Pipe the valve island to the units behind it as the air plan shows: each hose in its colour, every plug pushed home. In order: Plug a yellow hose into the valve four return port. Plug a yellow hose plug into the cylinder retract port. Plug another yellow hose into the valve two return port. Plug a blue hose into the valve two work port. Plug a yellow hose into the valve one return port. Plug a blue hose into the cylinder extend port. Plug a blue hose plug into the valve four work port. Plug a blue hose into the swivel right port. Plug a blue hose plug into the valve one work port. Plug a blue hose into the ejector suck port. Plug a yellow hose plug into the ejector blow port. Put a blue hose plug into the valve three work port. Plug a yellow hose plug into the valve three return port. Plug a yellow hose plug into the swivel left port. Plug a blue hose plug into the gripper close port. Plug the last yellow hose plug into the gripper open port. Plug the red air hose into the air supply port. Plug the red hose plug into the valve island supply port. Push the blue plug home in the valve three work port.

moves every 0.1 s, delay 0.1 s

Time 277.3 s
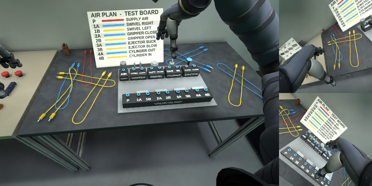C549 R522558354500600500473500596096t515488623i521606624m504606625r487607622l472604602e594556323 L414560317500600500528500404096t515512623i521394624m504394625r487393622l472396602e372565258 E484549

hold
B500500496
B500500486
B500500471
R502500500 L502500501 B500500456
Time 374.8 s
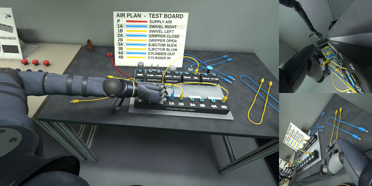C549 R639605311405513530533539586013t517527607i518567607m506543575r490540566l479539559e627587213 L526608350566531568428500570001t519465606i518443608m506455562r490457556l478458551e401571323 E526549

L500502502502500502500
L501504503504500504500
L501505502
L500505501
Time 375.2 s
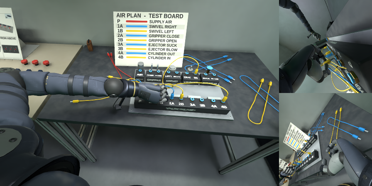C549 R639605311405513530533539586013t517527607i518567607m506543575r490540566l479539559e627587213 L526610351565531569429495570001t519465606i518443608m506455563r490457556l478458551e402572323 E526549

L499505500
L499505499
L499504498
L499504498500500501500t502492496i502508495
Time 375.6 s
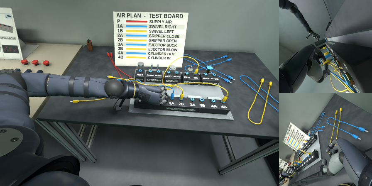C549 R639605311405513530533539586013t517527607i518567607m506543575r490540566l479539559e627587213 L526611351565531569429495570001t518465606i518443608m506455563r490457556l478458551e402573323 E526549

L499504498497500503500t502490495i502510494
L499505499494500506500t502488494i502511493
L499506500493500507500t503486493i503513492e507479511
L499507499494499507500t503484491i504514490e507481510
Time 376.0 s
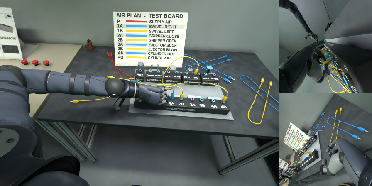C549 R639606311405513530533539586013t517527607i518567607m506543575r490540566l479539559e627587213 L526613351564537568429494570001t518465606i518443608m506455563r490457556l478458551e403570325 E526549

L498509499494499506500t504483490i504516489e506485508
L498511500494500505500t504483490
L497512501
L497513500
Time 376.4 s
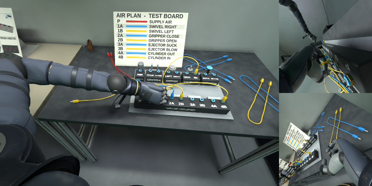C549 R639605311405513530533539586013t517527607i518567607m506543575r490540566l479539559e627587214 L526614351561545565429495570001t516465606i518443608m506455563r490457556l478458551e406562329 E526549

hold
L498510500
hold
hold
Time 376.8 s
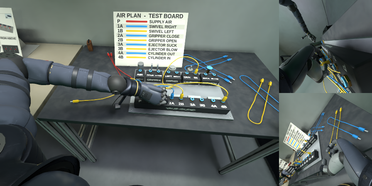C549 R639605311405513530533539586013t517527607i518567607m506543575r490540566l479539559e628587214 L526615351561546565429495570001t516465606i518443608m506455563r490457556l478458551e406562329 E526549

L498505500
L498501500
L498499501
L498498500
L498498500
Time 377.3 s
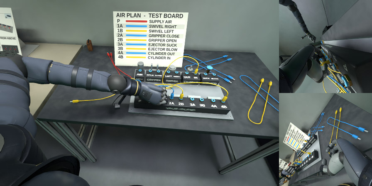C549 R639605311405513530532540586013t517527607i518567607m506543575r490540566l479539559e627587213 L525615351560547564429495570001t517465606i518443608m506455563r490457556l478458551e406561329 E526549

hold
hold
L499500500
hold
hold
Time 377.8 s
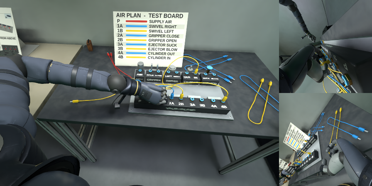C549 R639605311405513530532539586013t517527607i518567607m506543575r490540566l479539559e627587213 L525615351560547565429495570001t518465606i518443608m506455563r490457556l478458551e406561329 E526549

hold
L500500500
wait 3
Lt503488494i503513492
Lt501496499i501504498
Lt500501500i500499500
Lt500503501i500498500
Lt500504500i500496499
Lt500505500i499495500
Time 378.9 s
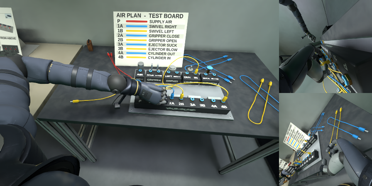C549 R639605311405513530533539586013t517527607i518567607m506543575r490540566l479539559e627587213 L525615351560547565429495570003t518467606i518441609m506455563r490457556l478458551e406561329 E526549

L500500500t500506500i499492500m500501505r500500503l500500503
Lt500504500i499495500m500501506r500502506l501502505
Lm500500506r500504505l501502506
Lm500500506r500502505
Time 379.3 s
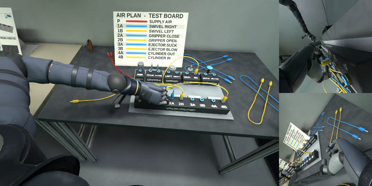C549 R639605311405513530533539586013t517527607i518567607m506543575r490540566l479539559e627587213 L525615351560547565429495570012t517472606i517434608m506456568r490458560l479459555e406561329 E526549

L499498499m500500505r500501503l500500502
L495493495l500500502
L490487489m500500502r500500502
L486478484r500500502l500501501
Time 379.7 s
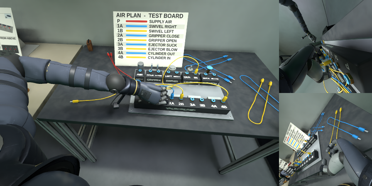C549 R639605311405513530532540586013t517527607i518567607m506543575r490540566l479539559e627587213 L524613350560547565429494570013t518473606i517433608m506456573r490460564l479460558e405561328 E526549

L485470485502500501500
L492462494508503504500l500501501
Re500500500 L501459503515506508500e501471502
L506465509521509511500
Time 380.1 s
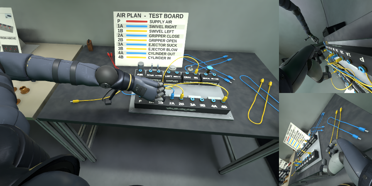C549 R640605311405513530533539586013t517527607i518567607m506543575r490540566l479539559e628587213 L520599346560544567431486571013t518473606i517433608m506456574r490460566l478461560e399555324 E526549

L507473511524511512500
L506479512525512512500
L505482512526513512500
L506486512525513512500e513483507
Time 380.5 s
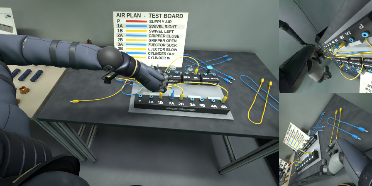C549 R639605311405513530532539586013t517527607i518567607m506543575r490540566l479539559e627587213 L522587350565530570449449570013t518473606i517433608m506456574r490460566l478461560e402545327 E526549

L507489512524513513500
L507490512523514514500
L507492510521515516500
L507491510521516517500
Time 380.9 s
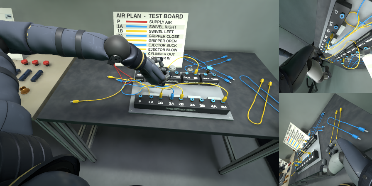C549 R639606311405513530533539586013t517527607i518567607m506543575r490540566l479539559e627587213 L525582355574520564476419554013t518473606i517433608m506456574r490460566l478461560e408539329 E526549

L507491509521516517500e518481505
L508491509521516515500e516482504
L508490510520517514500e515485503
L509488510519519515500e516485503
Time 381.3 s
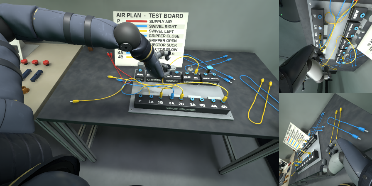C549 R639605311405513530533540586013t517527607i518567607m506543575r490540566l479539559e627587213 L529578359584521551507404528013t518473606i517433608m506456574r490460566l478461560e415531332 E526549

L509489509518519516500e518484503
L508490508519517516500
L507491506521516514500
L507491505522517512500
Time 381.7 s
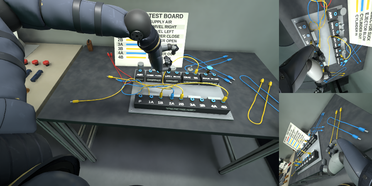C549 R639605311405513530533539586013t517527607i518567607m506543575r490540566l479539559e627587213 L533574362589530534533406495013t518473606i517433608m506456574r490460566l478461560e422525333 E526549

L507491506522518512500
L506491506520518514500
L507491505518518516500
L507491504517518518500e516483497
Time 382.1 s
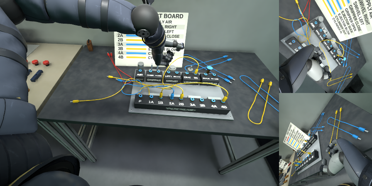C549 R639605311405513530533539586013t517527607i518567607m506543575r490540566l479539559e628587213 L536571364590539520544421457013t518473606i517433608m506456574r490460566l478461560e426521333 E526549

L507490504516518519500e518481496
L507490503515518520500e518483496
L506491503514518520500e519485496
L506491502513518521500
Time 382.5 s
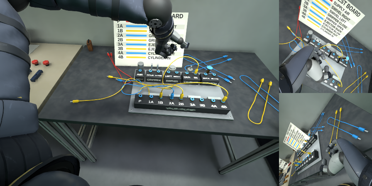C549 R639605311405513530533539586013t517527607i518567607m506543575r490540566l479539559e627587213 L538567365579561508547448428013t518473606i517433608m506456574r490460566l478461560e433513332 E526549

L506491502512518522500
L505491501511518522500
L504491501510518523500
L504492500508518523500
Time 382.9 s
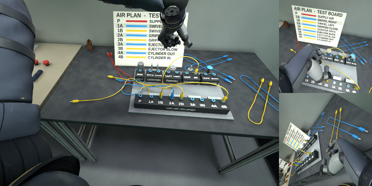C549 R639605311405513530533539586013t517527607i518567607m506543575r490540566l479539559e627587213 L540564365557582502537476410013t518473606i517433608m506456574r490460566l478461560e442507330 E526549

L503493500507518522500
L503495499506516521500
L502500499506513518500
L501509499504509513500e515496497
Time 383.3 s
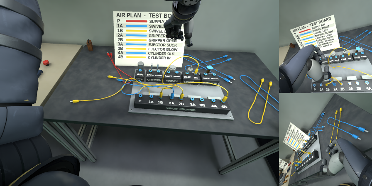C549 R639605311405513530533539586013t517527607i518567607m506543575r490540566l479539559e627587213 L540562365528596500518495402013t518473606i517433608m506456574r490460566l478461560e451504328 E526549

L500517500503506508500
L500517500502503504500
L500514500
L500508499
